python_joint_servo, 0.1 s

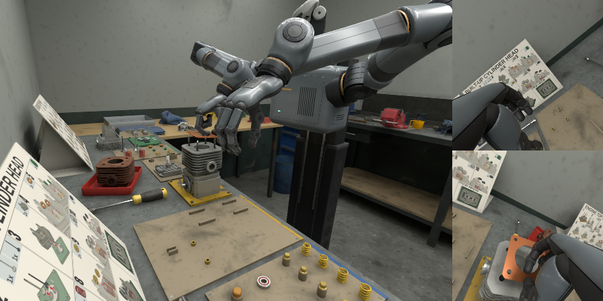R joints 101 59 -92 130 68 -85 123, 512 -47 187, -2 9 -100, 90 -44 -5, 0, tips 16 34 108, 25 54 109, 6 45 66, -13 42 58. L joints 119 79 -118 110 85 -44 52, 642 232 247, 0 0 -100, -99 11 0, 44, tips 17 -16 123, 26 -77 125, 6 -76 124, -15 -77 121. Torso joints 666. Base. Camera 977 583 379, -62 -73 -29, -77 64 4
right.servo_j([1.756, 1.024, -1.607, 2.271, 1.179, -1.481, 2.144])
right.gripper.move(0.000)
right.move_thumb(0.016, 0.034, 0.108)
right.move_index(0.025, 0.054, 0.109)
right.move_middle(0.006, 0.045, 0.066)
right.move_ring(-0.013, 0.042, 0.058)
left.servo_j([2.082, 1.374, -2.062, 1.922, 1.487, -0.775, 0.900])
left.gripper.move(0.044)
left.move_thumb(0.017, -0.016, 0.123)
left.move_index(0.026, -0.077, 0.125)
left.move_middle(0.006, -0.076, 0.124)
left.move_ring(-0.015, -0.077, 0.121)
torso.move(0.666)
base.move(0.000, 0.000, 0.000)

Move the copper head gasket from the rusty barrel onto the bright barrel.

right.servo_j([1.749, 1.022, -1.613, 2.270, 1.167, -1.476, 2.146])
right.move_thumb(0.017, 0.037, 0.106)
right.move_index(0.025, 0.051, 0.107)
right.move_ring(-0.014, 0.042, 0.059)
